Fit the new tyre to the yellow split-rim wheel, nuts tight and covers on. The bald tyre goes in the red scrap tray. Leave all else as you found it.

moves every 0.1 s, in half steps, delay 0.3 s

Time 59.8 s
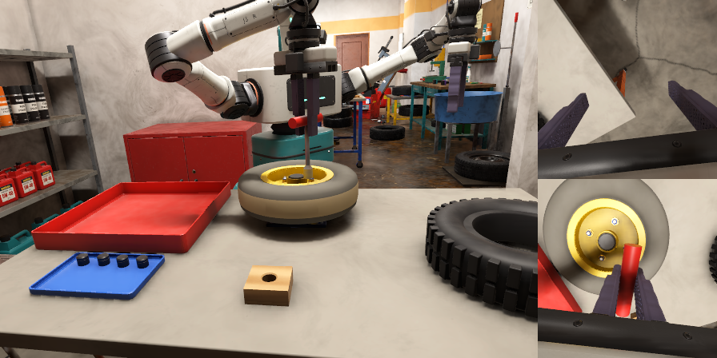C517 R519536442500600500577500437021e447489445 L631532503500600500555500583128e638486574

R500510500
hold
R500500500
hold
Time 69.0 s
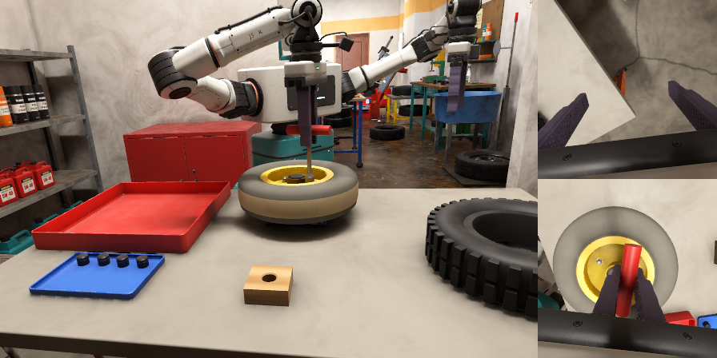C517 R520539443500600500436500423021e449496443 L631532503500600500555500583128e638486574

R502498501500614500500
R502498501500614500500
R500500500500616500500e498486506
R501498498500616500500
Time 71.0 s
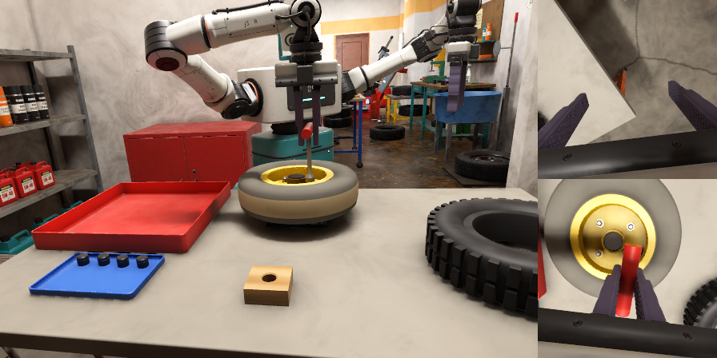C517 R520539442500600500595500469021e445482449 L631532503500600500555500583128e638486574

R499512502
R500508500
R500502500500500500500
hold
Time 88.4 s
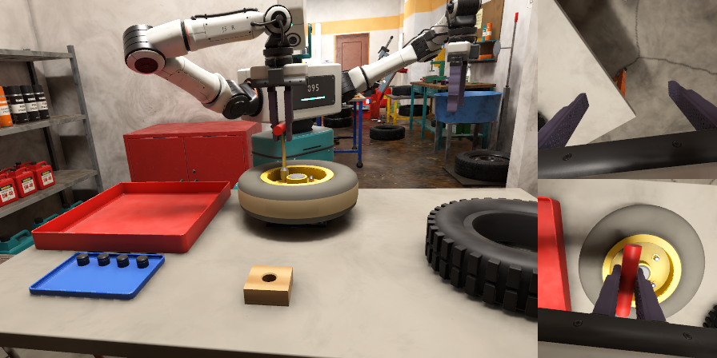C517 R506540462500600500589500454021e431482456 L631532503500600500555500583128e638486574

R500508500
hold
hold
R500498500500450500500
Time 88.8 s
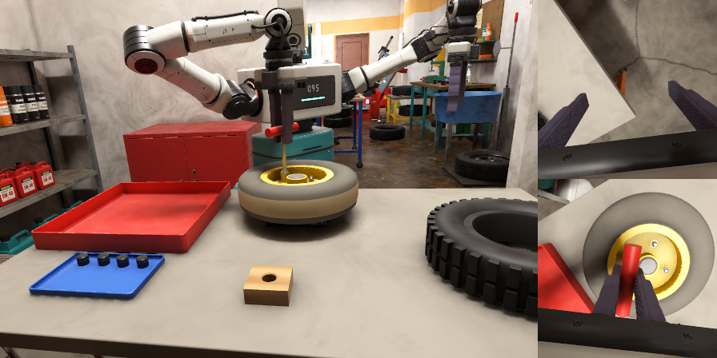C517 R506541462500600500571500430021e431483456 L631532503500600500555500583128e638486574

R501498498500402500500
R501500498500386500500e504512491
R500500500500386500500
R500500500498386499500
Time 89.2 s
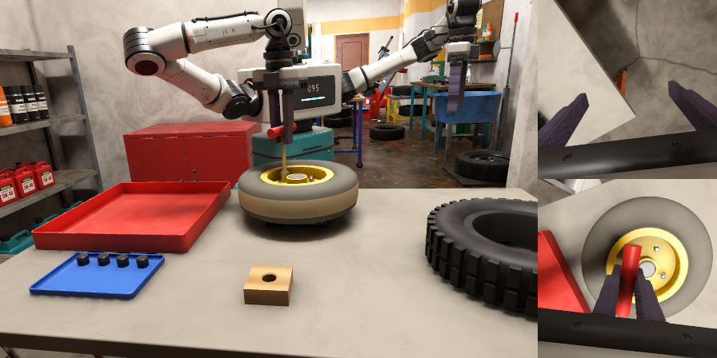C517 R506541462500600500592500461021e432485455 L631532503500600500555500583128e638486574

R500500500500384500500e503512493
R500500500500384500500
R500500500500384500500
R500500500500384500500e505508493
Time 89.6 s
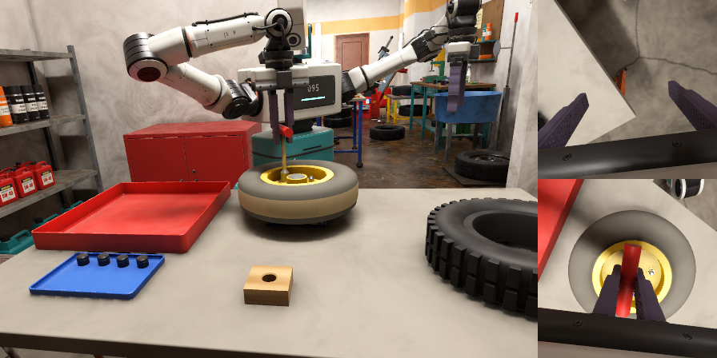C517 R506541462500600500588500547021e432488453 L631532503500600500555500583128e638486574

R500500500500386500500
R500500500500386500500
R500500500500384500500e504508495
R500498500500384500500
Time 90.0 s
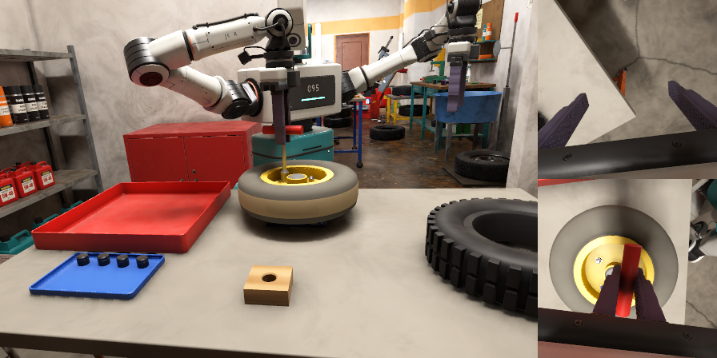C517 R506541461500600500519500598021e433490451 L631532503500600500555500583128e638486574

R500498500500384500500
R500498500500384500500e505510493
R499498502498386499500
R499498502498386499500
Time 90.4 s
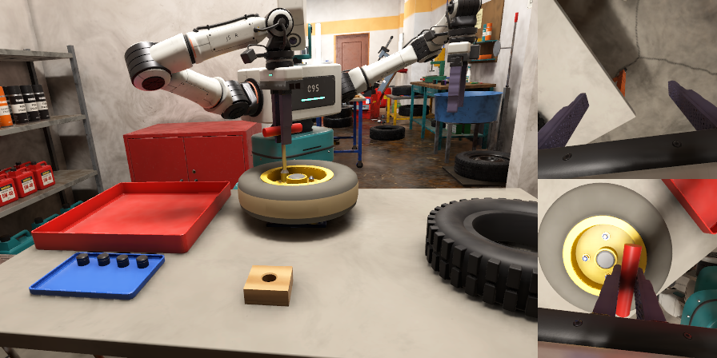C517 R506541461500600501436500577021e434493450 L631532503500600500555500583128e638486574

R500498500499384502500e502506494
R500500500499384502500
R498500499500386500500
R498500499500384500500e502510496
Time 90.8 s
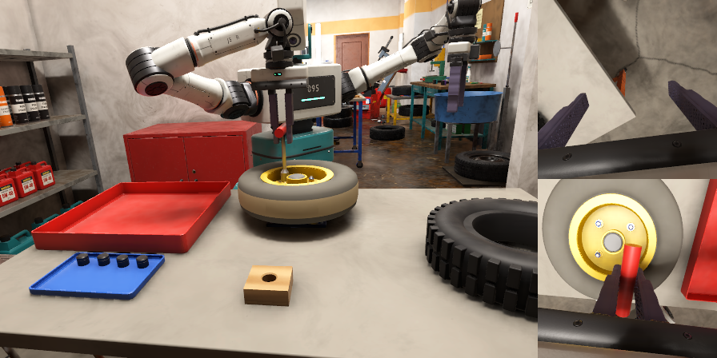C517 R506541462500600500400500510021e435495449 L631532503500600500555500583128e638486574

R498500499500384500500
R500498500499384502500
R500498500499394502500e507506494
R500492500500434500500
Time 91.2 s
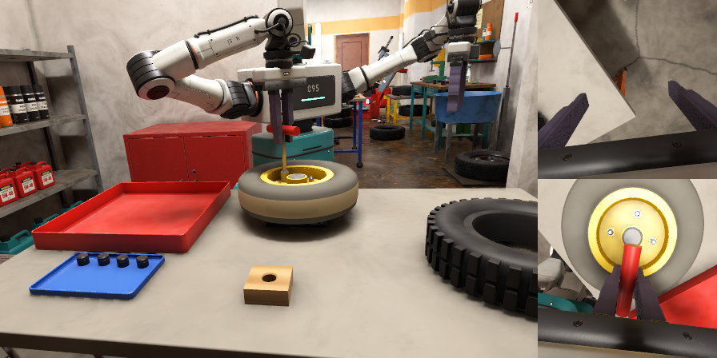C517 R506541462500600500430500428021e436497448 L631532503500600500555500583128e638486574

R498486499500486500500
R500490500500546500500
R500496500498592499500
R500498500500612500500e497484507
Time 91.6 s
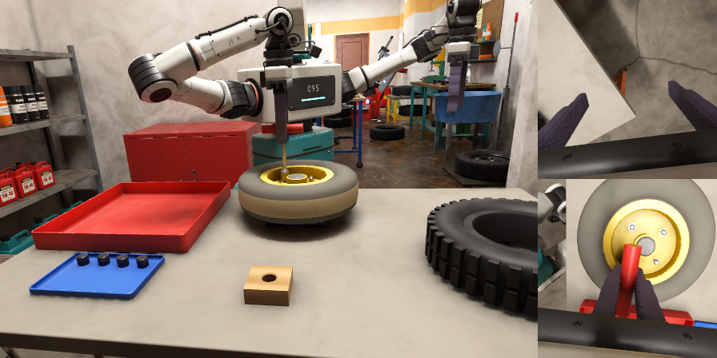C517 R506540462500600500483500401021e437498447 L631532503500600500555500583128e638486574

R500498500500614500500
R500500500500614500500
R502500501500614500500e497486507
R502498501500614500500
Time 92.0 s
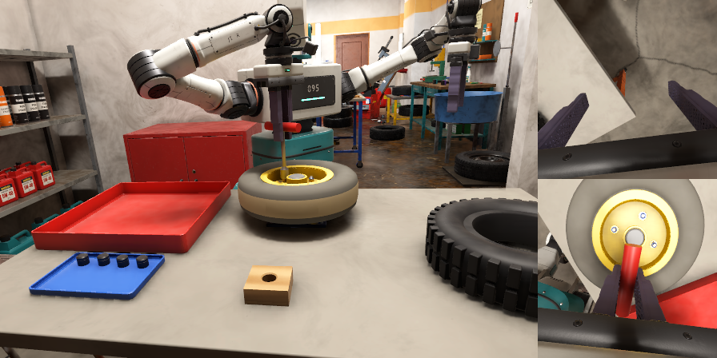C517 R506539462500600500425500434021e436496447 L631532503500600500555500583128e638486574

R500498500500616500500
R500500500500616500500e495486507
R500500500500614500500
R500498500500614500500
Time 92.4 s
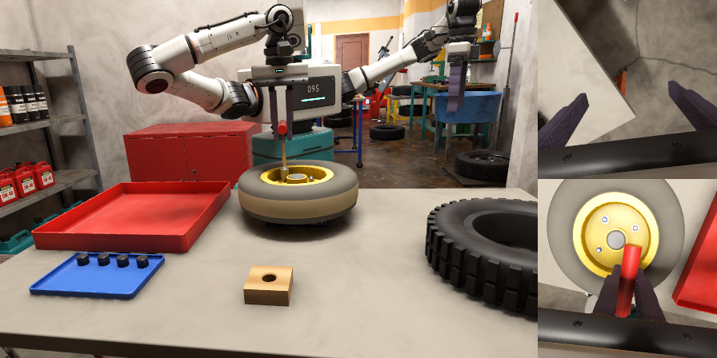C517 R506539462500600500404500527021e435494449 L631532503500600500555500583128e638486574

R500498500500616500500e497488507
R500498500500616500500
R500498500500614500500
R500500500502614501500e494486509
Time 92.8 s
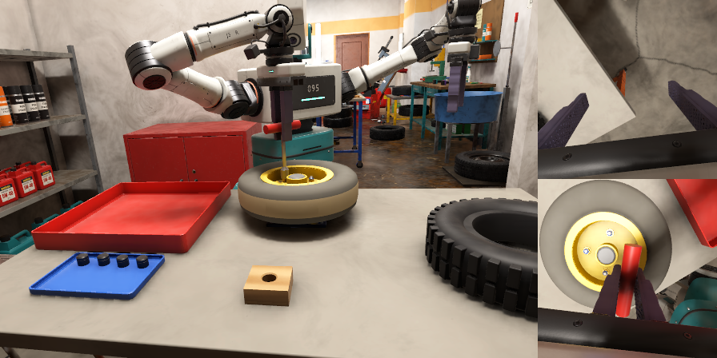C517 R506539461500600500461500592021e434491451 L631532503500600500555500583128e638486574

R500500500502616501500
R500498500500616500500
R500498500500616500500e494488509
R500498500500616500500
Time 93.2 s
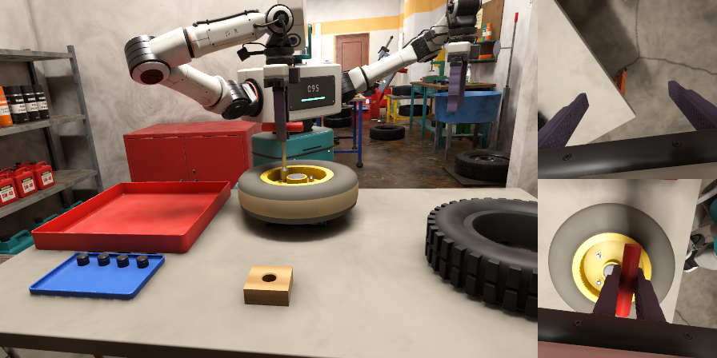C517 R506539461500600501547500589021e433488452 L631532503500600500555500583128e638486574

R500498500500614500500e494486510
R500500500500614500500
R500500500498616499500
R499498502500616500500e495484513
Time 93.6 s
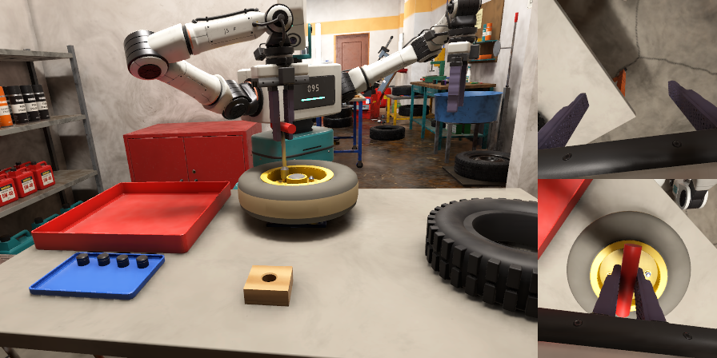C517 R506539461500600501595500530021e433486453 L631532503500600500555500583128e638486574

R499500502500606500500
R500506500500566500500
R500512500
R500508500
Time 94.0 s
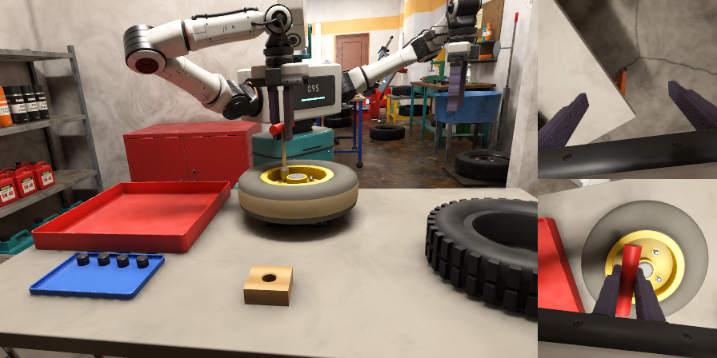C517 R506539462500600500578500438021e432482456 L631532503500600500555500583128e638486574

hold
R500498500500500500500
hold
R500498500500492500500
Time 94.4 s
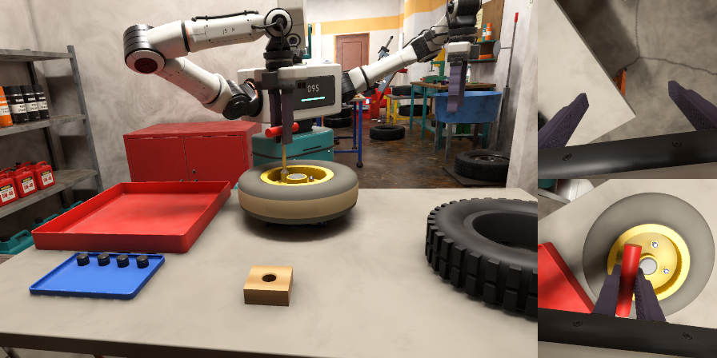C517 R506541462500600500572500431021e431483456 L631532503500600500555500583128e638486574

R500498500500452500500
R500500500500408500500e500508494
R500500500500388500500
R500500500500386500500
R500500500500386500500e503512493
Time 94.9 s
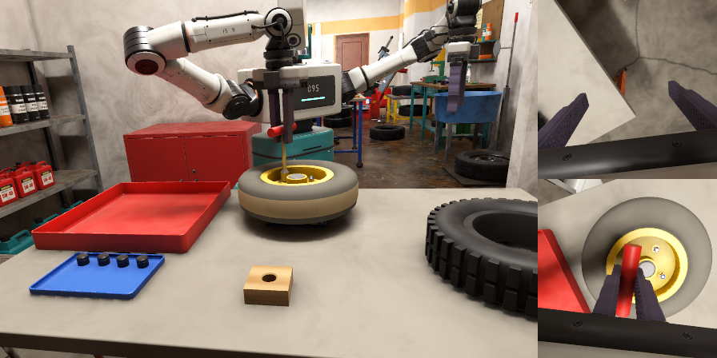C517 R506541462500600500592500461021e432484455 L631532503500600500555500583128e638486574

R500500500500386500500
R500500500500384500500
R500500500500384500500e503510493
R500500500500386500500
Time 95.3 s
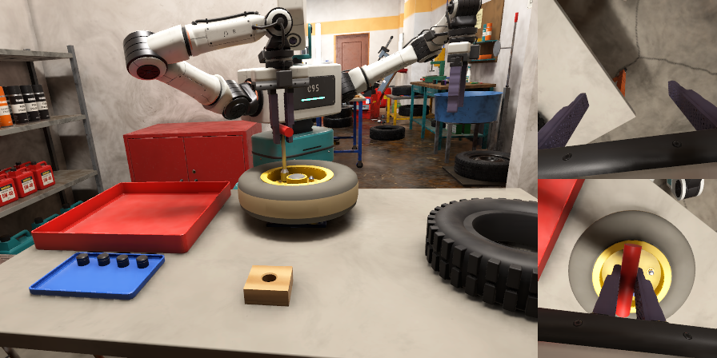C517 R506541462500600500593500537021e432486454 L631532503500600500555500583128e638486574

R500500500500384500500
R500500500500384500500e505510493
R500500500500386500500
R500500500500386500500
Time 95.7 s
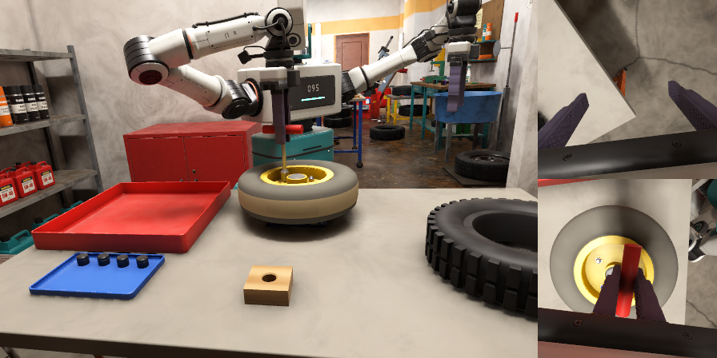C517 R506541462500600500530500595021e433489452 L631532503500600500555500583128e638486574

R500500500500384500500e504508495
R500500500500384500500
R500500500500384500500
R500500500500386500500e504508495
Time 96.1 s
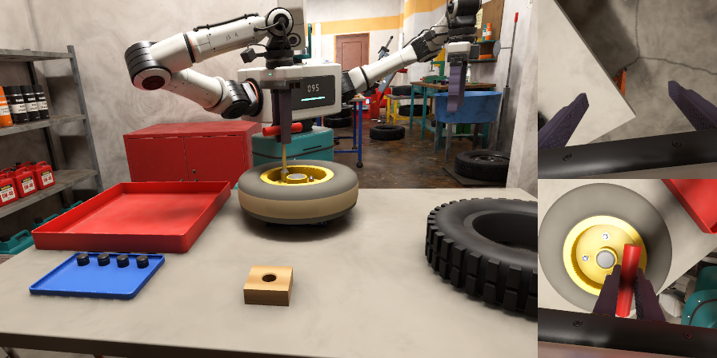C517 R506541461500600500445500583021e434492450 L631532503500600500555500583128e638486574

R500498500498386499500
R500498500498384499500
R500498500500384500500e502510494
R500498500500386500500
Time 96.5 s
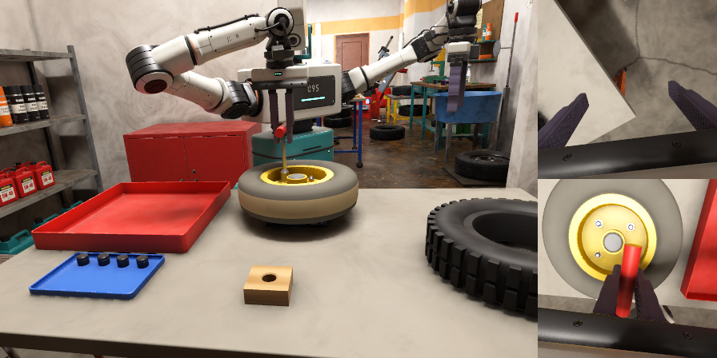C517 R506541462500600500400500499021e435494449 L631532503500600500555500583128e638486574

R500498500498386499500
R500498500498384499500e502508496
R500498500500394500500
R500492500500434500500
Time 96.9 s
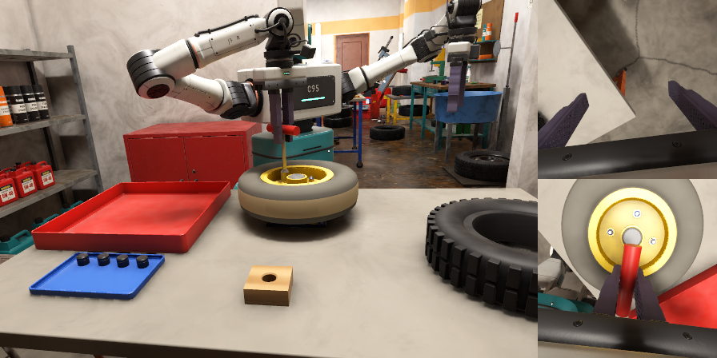C517 R506541462500600500438500421021e436497447 L631532503500600500555500583128e638486574

R500486500500486500500
R500488500500546500500
R500496500500592500500e495486507
R500500500500612500500
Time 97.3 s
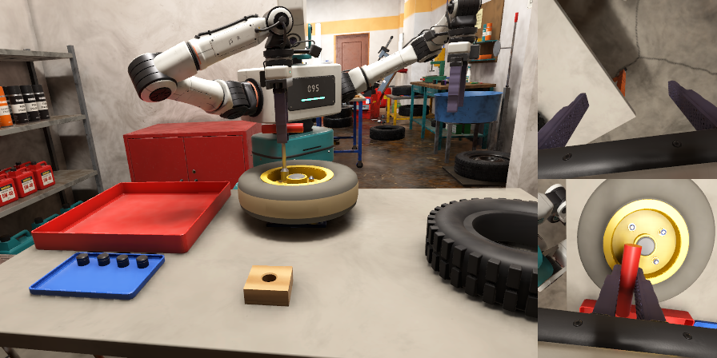C517 R506539462500600500482500402021e437498447 L631532502500600500555500583128e638486574

R500500500500614500500
R500500500500614500500e497486507
R500498500500614500500
R500498500500614500500
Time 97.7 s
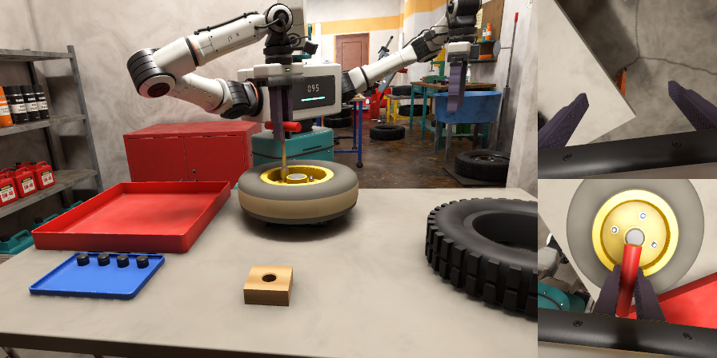C517 R506539462500600500424500434021e436496448 L631532503500600500555500583128e638486574

R500498500500616500500e497486507
R500500500499616502500
R500498500500614500500
R500498500500614500500e494486509
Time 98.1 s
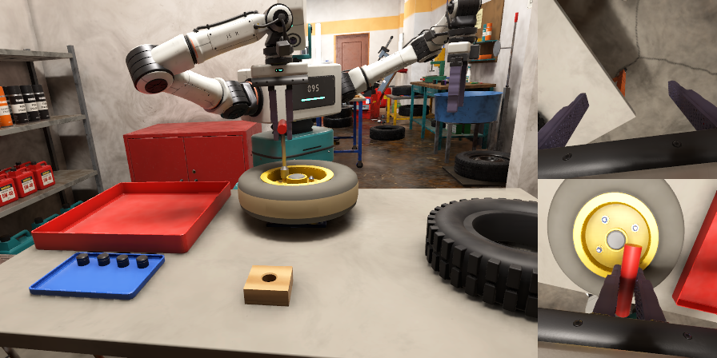C517 R506539461500600500404500528021e435493449 L631532503500600500555500583128e638486574

R500500500500616500500
R500500500500616500500
R500498500500616500500e495488507
R500498500500616500500
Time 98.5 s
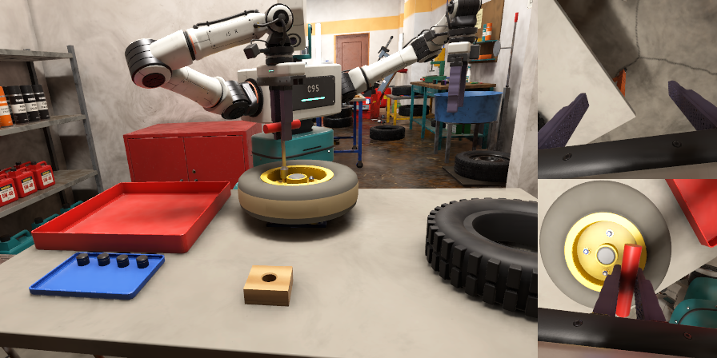C517 R506539461500600500451500587021e434491451 L631532503500600500555500583128e638486574

R499498502500614500500e492486510
R500500500501614498500
R500500500501616498500
R500498500502616501500e495484511
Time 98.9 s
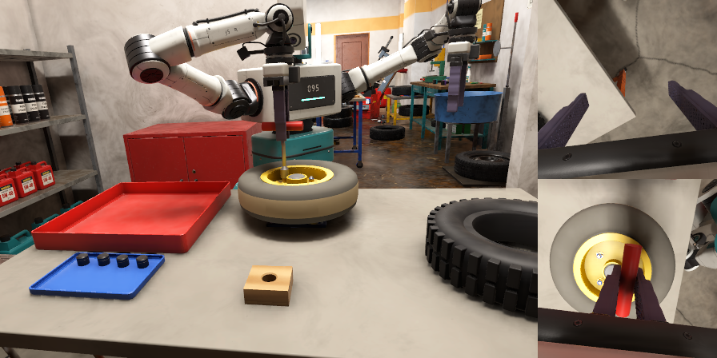C517 R506539461500600500537500593021e434488452 L631532503500600500555500583128e638486574

R500498500502614501500
R500498500500614500500
R500500500500616500500e495484511
R500498500500616500500
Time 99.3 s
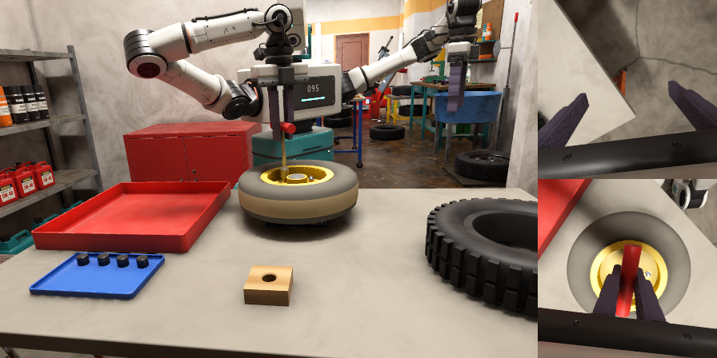C517 R506539461500600501596500530021e432485454 L631532503500600500555500583128e638486574

R499500502498606499500
R502506501498566499500
R500512500500522500500
hold
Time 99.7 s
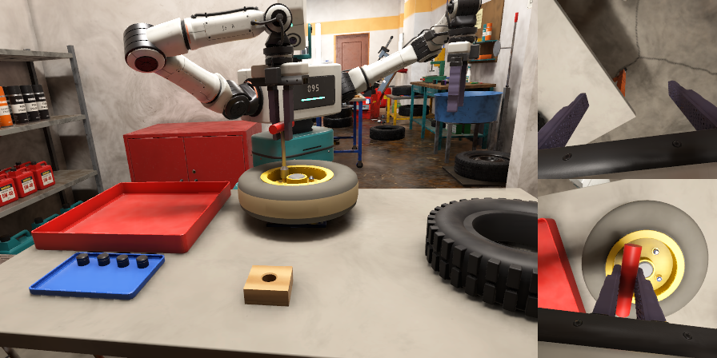C517 R506539462500600500578500438021e431482457 L631532503500600500555500583128e638486574

R500502500
R500498500500500500500
hold
R500500500500492500500
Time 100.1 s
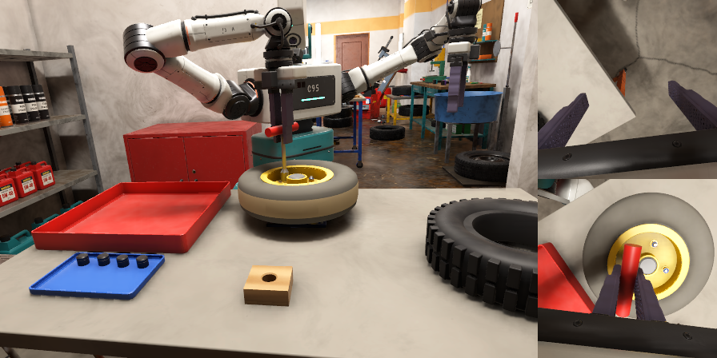C517 R506541462500600500572500430021e431482457 L631532503500600500555500583128e638486574

R500500500500452500500e500500500
R500498500500408500500
R500498500500388500500
R500498500500386500500e504512491
R500498500500386500500
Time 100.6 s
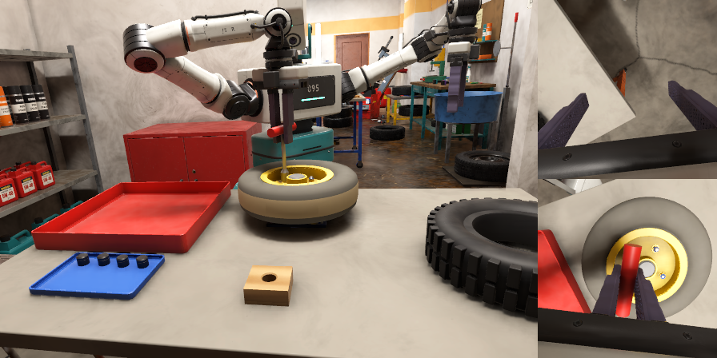C517 R506541462500600500587500451021e431482457 L631532503500600500555500583128e638486574

R500498500500386500500
R500498500500384500500e504512491
R500498500500384500500
R500498500500386500500
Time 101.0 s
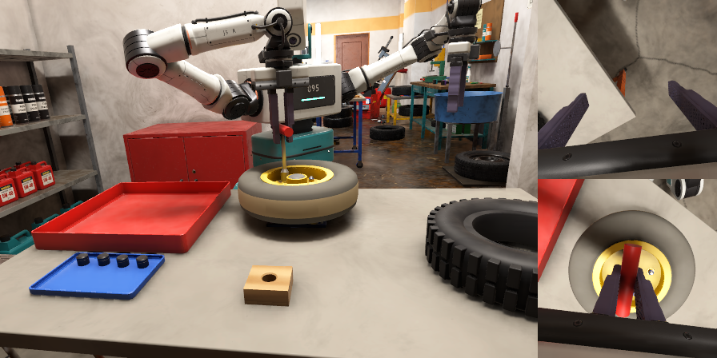C517 R506541462500600500589500546021e432487454 L631532503500600500555500583128e638486574

R500498500500386500500e504508495
R500500500500384500500
R500500500499384502500
R500500500500386500500e505508493
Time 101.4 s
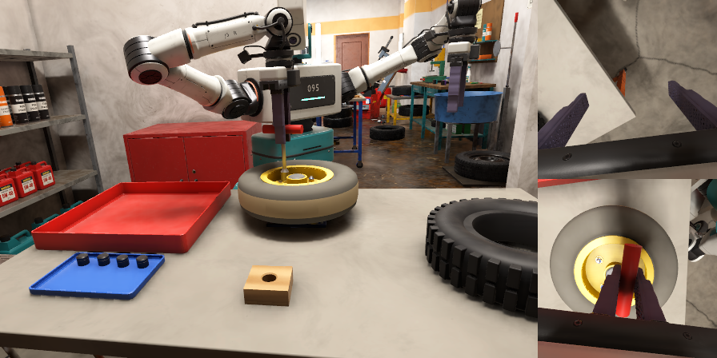C517 R506541461500600501531499595021e433489452 L631532503500600500555500583128e638486574

R500500500500386500500
R499500502498384499500
R500500500500384500500e504508495
R500500500500384500500
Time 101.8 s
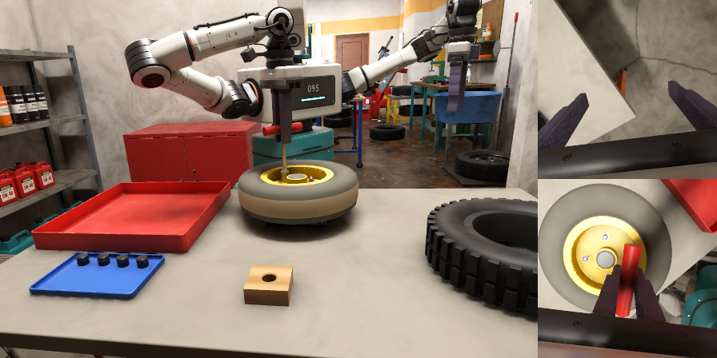C517 R506541461500600501446499584021e434491451 L631532503500600500555500583128e638486574

R500498500500384500500
R500498500500386500500e504508495
R500498500500386500500
R500498500498384499500
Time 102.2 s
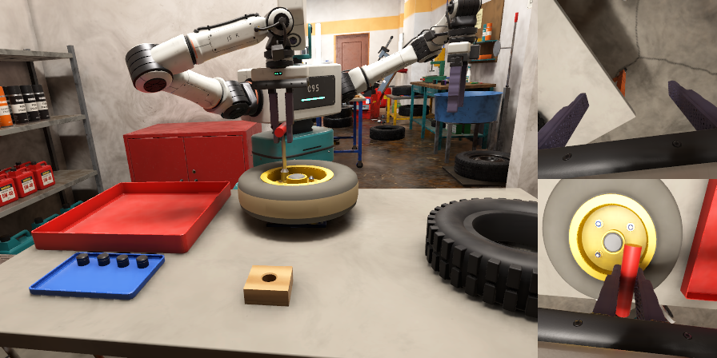C517 R506541462500600500400500499021e435494449 L631532503500600500555500583128e638486574

R500498500500384500500e502510494
R500498500500386500500
R500498500500394500500
R500500500500434500500
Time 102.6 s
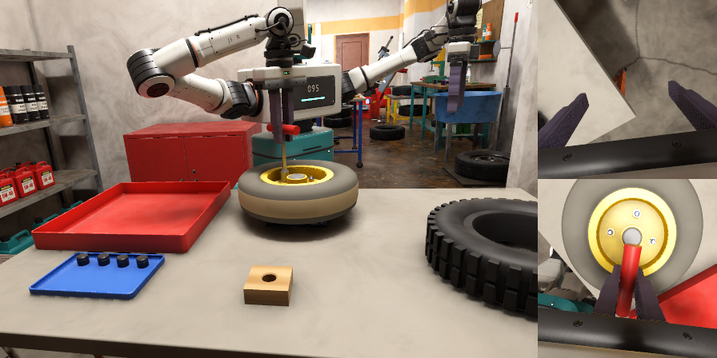C517 R506541462500600500438500422021e436496448 L631532503500600500555500583128e638486574

R500500500500478500500
hold
hold
R500486500500512500500e498488504
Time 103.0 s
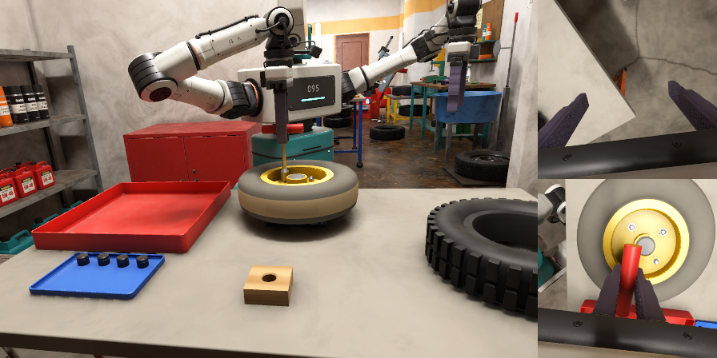C517 R506541462500600500484500401021e437498447 L631532503500600500555500583128e638486574

R500472500500530500500e500480504
R500468500498562499500e502478505
R503472499500592500500e504478506
R505478498500604500500e504478506
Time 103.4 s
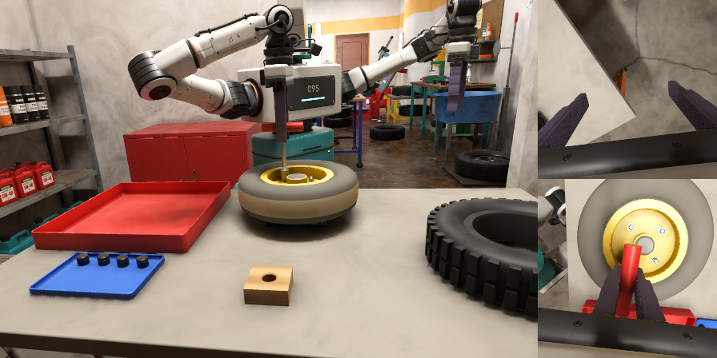C517 R506539462500600500477500403021e437497447 L631532502500600500555500583128e638486574

R509484499500606500500e507478505
R511488500500606500500e507478505
R513492499500606500500e509480504
R514496497500606500500e509480506
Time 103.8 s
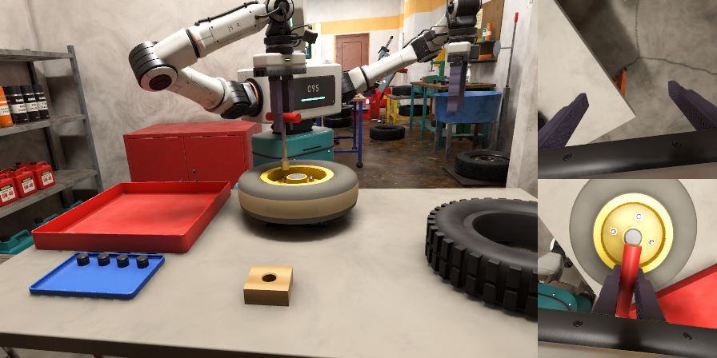C517 R507533461500600500414500448021e438491449 L631532503500600500555500583128e638486574

R517498496500606500500e509478506
R517498496500606500500e509478506
R516500498500608500500e509480506
R516500498500608500500e510480506
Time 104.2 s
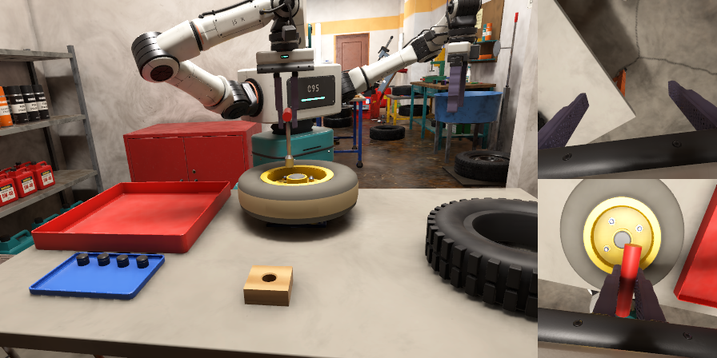C517 R510532461500600500404500527021e440486450 L631532503500600500555500583128e638486574

R516498498500606500500e510478508
R516498498500606500500e510476508
R516498498498606499500e509476510
R516500498498606499500e509476510
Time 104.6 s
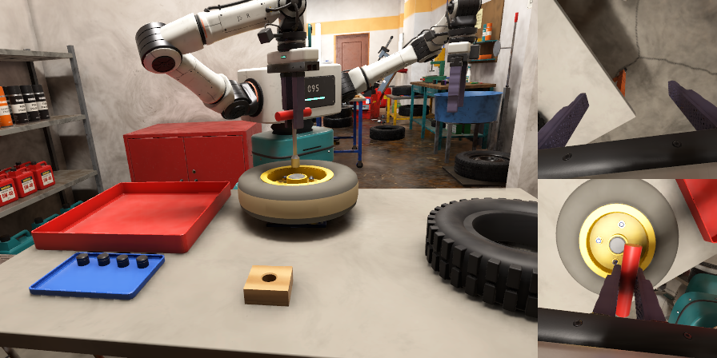C517 R513532460500600500446499584021e441483451 L631532503500600500555500583128e638486574

R516500498501606498500e511478511
R516500498501606498500e510476513
R516500498500608500500e509474515
R514502497500608500500e509474515
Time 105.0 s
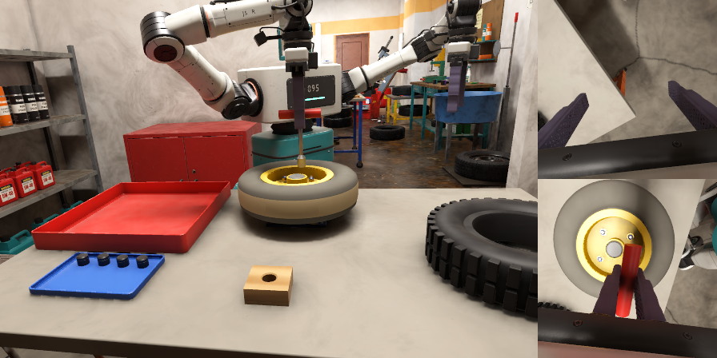C517 R517532460500600500525500597021e443478453 L631532503500600500555500583128e638486574

R512504498501606498500e507476516
R509508499501606498500e508488507
R509512499500606500500e508496501
R507518499500606500500e507504494
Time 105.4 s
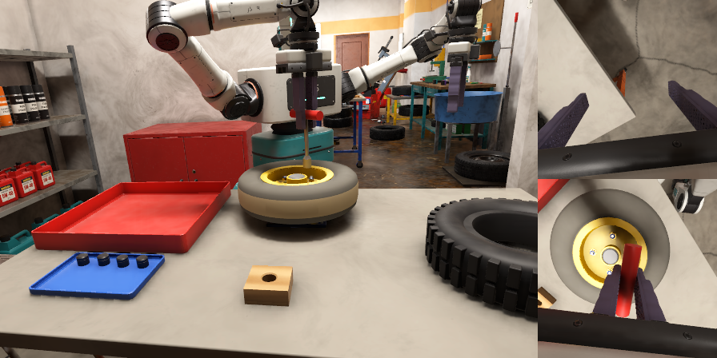C517 R521533459500600500593500538021e446471457 L631532503500600500555500583128e638486574

R505520498500602500500e504502495
R503520499501580498500e499504497
R500520500501554498500e499514491
R500520500500528500500e500514489
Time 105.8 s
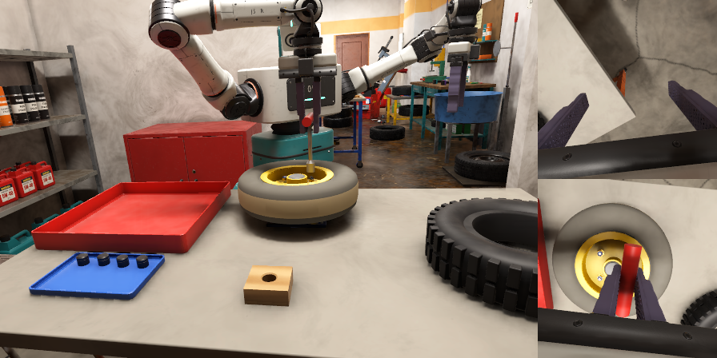C517 R522537459500600500591500459021e447471456 L631532503500600500555500583128e638486574

R499518502e501508492
R499510502500502500500
hold
hold
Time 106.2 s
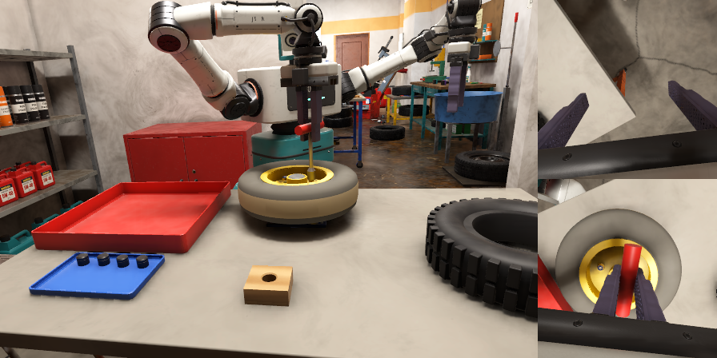C517 R522541459500600500578500437021e447473454 L631532502500600500555500583128e638486574

hold
R500498500500452500500
R500498500500402500500
R500500500500388500500e502522486
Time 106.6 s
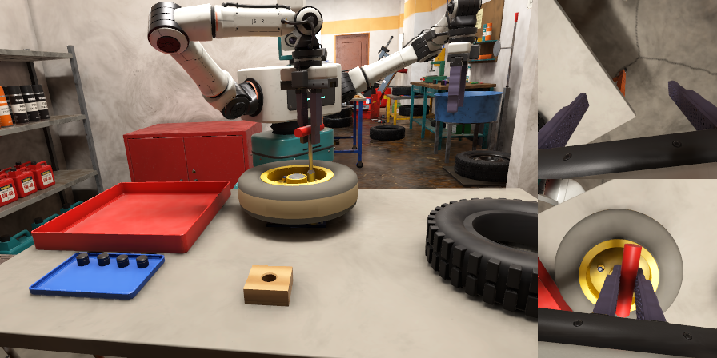C517 R522542459500600500578500437021e447473454 L631532503500600500555500583128e638486574

R500500500500388500500
R500500500500386500500
R500500500502386501500e505518489
R500500500502388501500
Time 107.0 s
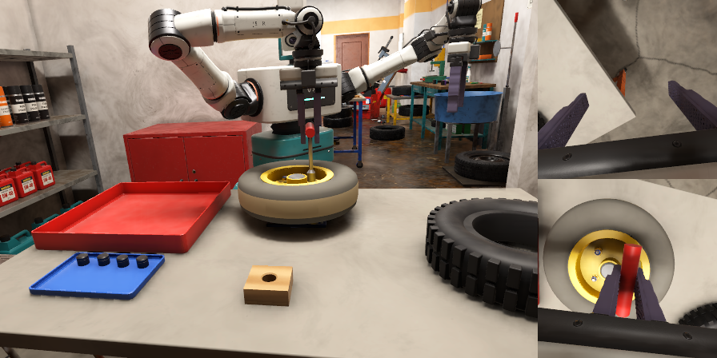C517 R522542459500600500599500512021e447478451 L631532503500600500555500583128e638486574

R500500500500388500500
R500500500500386500500e505516489
R500500500500386500500
R500498500500388500500
